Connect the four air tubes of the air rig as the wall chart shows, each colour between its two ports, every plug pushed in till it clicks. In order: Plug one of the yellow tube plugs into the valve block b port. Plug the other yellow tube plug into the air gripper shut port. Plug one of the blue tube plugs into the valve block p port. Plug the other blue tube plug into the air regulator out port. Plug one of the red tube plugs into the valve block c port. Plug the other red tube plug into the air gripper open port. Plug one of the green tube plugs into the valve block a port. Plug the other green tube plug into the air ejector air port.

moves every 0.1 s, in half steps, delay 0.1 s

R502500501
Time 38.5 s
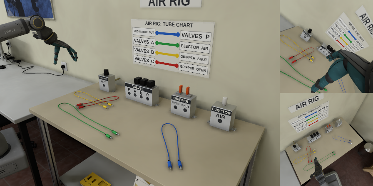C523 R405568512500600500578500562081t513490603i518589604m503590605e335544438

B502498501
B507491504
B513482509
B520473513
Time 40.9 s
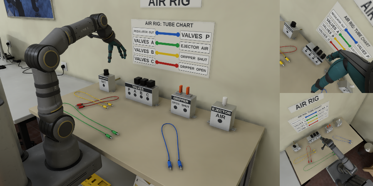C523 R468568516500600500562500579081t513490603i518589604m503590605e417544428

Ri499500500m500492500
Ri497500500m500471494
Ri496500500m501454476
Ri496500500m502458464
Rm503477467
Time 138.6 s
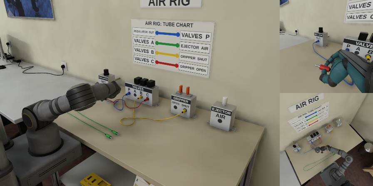C523 R445634536439573530544500590003t514526591i516546593m506538552e446580427

R618500447500576500500
R615500449500578500500
R613500450498578499500
R613500450498578499500
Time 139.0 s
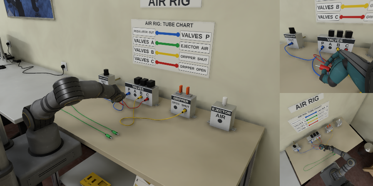C523 R464634529456573552576500565003t514526591i516546593m506538552e437572421

R614500453498578499500
R614500453500578500500
R616500453500578500500
R618500452499578497500
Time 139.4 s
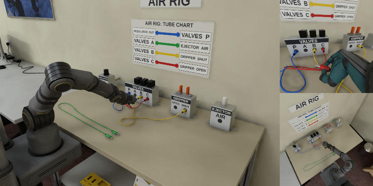C523 R482634522480573565596501528003t514526591i516546593m506538552e430561427

R621498451499578497500
R625496450499578497500
R632492450499578497500
R636492449499576497500
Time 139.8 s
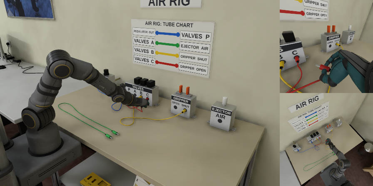C523 R502635514508573568599501487003t514526591i516546593m506538552e425554442

R639492448499572497500
R634500457499564497500
R626510473499554497500
R605522500497542497500
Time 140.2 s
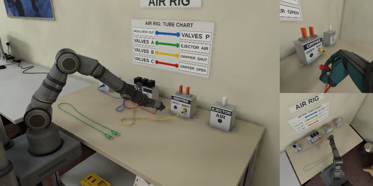C523 R522634506530573561589502454003t514526591i516546593m506538552e426555461

R579532523497530497500
R553538538498520499500
R536538539
R524530531
